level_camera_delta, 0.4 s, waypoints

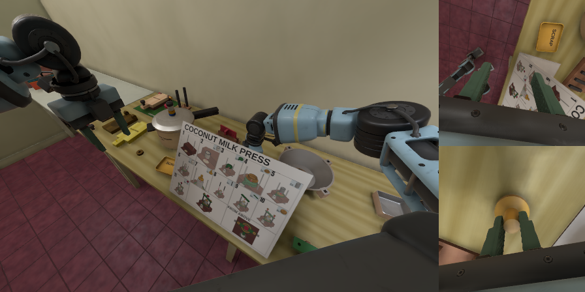R 142 526 433, 0 100 1, 6 1 -100, 22. L -279 257 287, 0 100 0, 49 0 87, 60. Base. Head -12 45. Camera 570, 0 71 71, 100 0 0

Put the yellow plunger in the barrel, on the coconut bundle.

R507462497500500500494 E501500
